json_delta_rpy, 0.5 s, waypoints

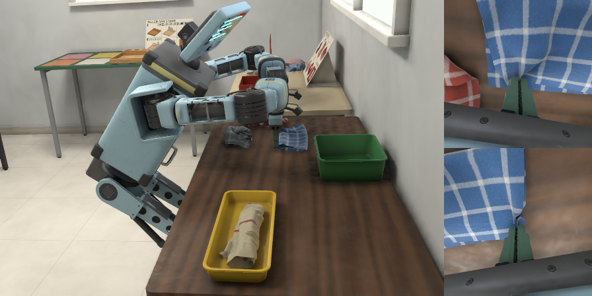R 465 -70 22, 0 1 -100, -1 -100 -1, 2. L 472 120 22, 0 0 -100, -16 -99 0, 2. Base. Camera 475 -1737 645, -12 93 -35, 99 11 -6

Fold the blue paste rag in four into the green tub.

{"right": {"position": {"x": -0.1, "y": -0.2, "z": -0.1}, "rotation": {"roll": -0.1, "pitch": 0.0, "yaw": -0.1}, "grip": 0.31}, "left": {"position": {"x": -0.1, "y": 0.2, "z": 0.0}, "rotation": {"roll": 0.1, "pitch": 0.0, "yaw": 0.1}, "grip": 0.31}, "base": {"forward": 0.0, "left": -0.1, "turn_left": 0.0}}
